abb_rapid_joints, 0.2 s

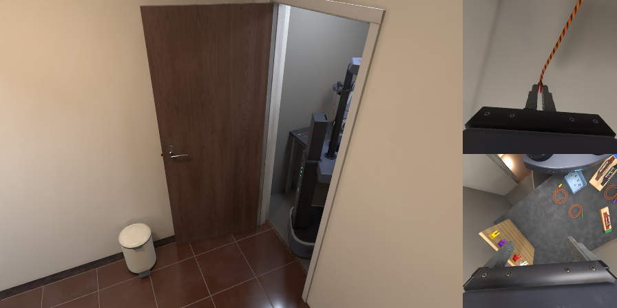R joints -58 17 -46 72 -8 101 12, 412 -170 1312, 0 0 -100, 0 100 0, 110. L joints 17 21 -80 100 0 -35 42, 127 823 1256, 3 100 -1, -93 3 -36, 8. Torso joints 592. Base. Camera -590 -1883 2210, -8 83 -56, 99 10 1
T_ROB_R: MoveAbsJ [-58.4,16.7,-46.0,71.6,-7.7,101.2,11.9], vmax, fine, tool0;
T_ROB_R: g_MoveTo 110.0;
T_ROB_L: MoveAbsJ [16.7,21.0,-79.8,100.1,0.0,-35.2,42.4], vmax, fine, tool0;
T_ROB_L: g_MoveTo 8.4;
Set_torso [591.8];
Set_base [0.0,0.0,0.0];

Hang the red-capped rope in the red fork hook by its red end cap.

T_ROB_L: MoveAbsJ [20.2,17.5,-76.9,100.0,-4.0,-48.5,45.3], vmax, fine, tool0;
T_ROB_L: g_MoveTo 0.1;
Set_base [0.2,0.0,0.0];
